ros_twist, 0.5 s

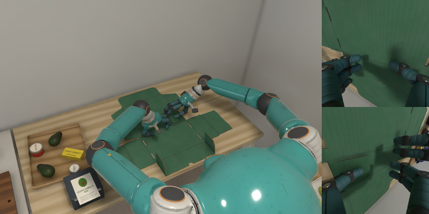R 616 -113 38, 13 65 -75, -11 76 64, 55, tips 0 -35 136, 12 38 139, -12 38 139. L 570 -23 27, 14 -46 -88, 8 89 -45, 59, tips 0 38 136, 12 -38 138, -12 -38 138. Base. Camera -254 446 1028, 64 -37 -67, -48 -88 3

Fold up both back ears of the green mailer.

right_twist: {linear: {x: 0.000, y: 0.000, z: 0.000}, angular: {x: 0.00, y: 0.00, z: 0.00}}
right_gripper: {position: 0.065}
right_thumb: {thumb_x: 0.000, thumb_y: -0.006, thumb_z: -0.002}
right_index: {index_x: 0.000, index_y: 0.000, index_z: 0.000}
right_middle: {middle_x: 0.000, middle_y: 0.000, middle_z: 0.000}
left_twist: {linear: {x: 0.051, y: 0.178, z: 0.093}, angular: {x: 0.00, y: 0.00, z: 0.00}}
left_gripper: {position: 0.061}
left_thumb: {thumb_x: 0.000, thumb_y: -0.004, thumb_z: -0.002}
left_index: {index_x: 0.000, index_y: 0.000, index_z: 0.000}
left_middle: {middle_x: 0.000, middle_y: 0.000, middle_z: 0.000}
cmd_vel: {linear: {x: 0.000, y: 0.000}, angular: {z: 0.000}}
